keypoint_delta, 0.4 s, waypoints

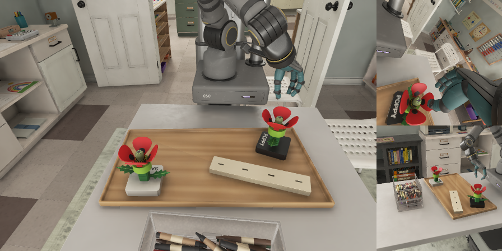R 251 311 556, 1 100 -2, 90 0 43, 30, tips 13 18 104, 18 60 105, 3 61 105. Base. Camera 518, -3 59 81, 100 5 0

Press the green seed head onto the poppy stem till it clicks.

R500497499500500501500500501t500500500i500499500m500500500 B500500500
